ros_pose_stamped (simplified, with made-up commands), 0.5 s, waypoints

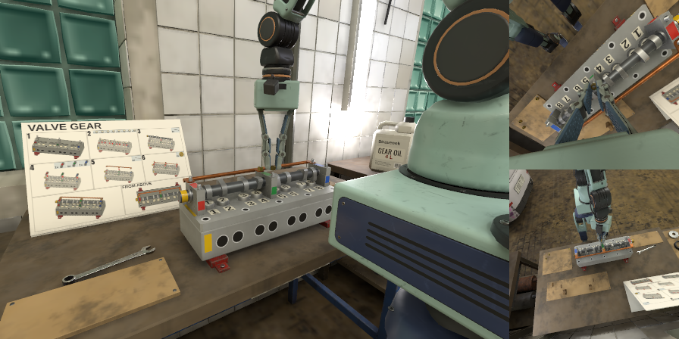R 397 30 1016, 0 0 -100, 47 88 0, 12. Base. Camera -89 393 1159, 81 -52 -27, -53 -85 2
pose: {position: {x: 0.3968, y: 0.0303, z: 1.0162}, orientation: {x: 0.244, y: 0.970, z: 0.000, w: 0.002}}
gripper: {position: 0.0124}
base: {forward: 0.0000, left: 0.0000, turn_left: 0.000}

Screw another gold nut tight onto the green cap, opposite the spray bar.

pose: {position: {x: 0.3976, y: 0.0301, z: 1.0030}, orientation: {x: 0.244, y: 0.970, z: -0.001, w: 0.002}}
gripper: {position: 0.0079}
